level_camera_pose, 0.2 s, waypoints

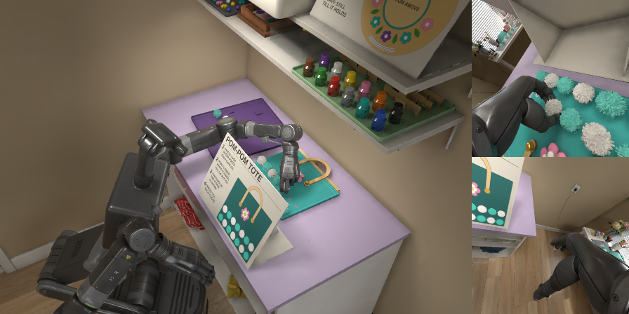R -155 1017 619, 0 100 0, 100 0 -6, 96, tips 15 -12 123, 21 106 124, 4 106 125, -13 107 122, -28 104 102. L 164 1214 1127, 0 100 0, 11 0 99, 28, tips 15 -25 124, 23 -68 125, 6 -69 125, -10 -43 56, -22 -42 51. Base. Camera 2060, -2 68 73, 100 3 0
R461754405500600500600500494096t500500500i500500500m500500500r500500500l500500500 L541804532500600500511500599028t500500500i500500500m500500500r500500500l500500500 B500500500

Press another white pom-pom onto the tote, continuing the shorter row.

L541802532500600500511500599014t504467487i498516494m500516494l501501501
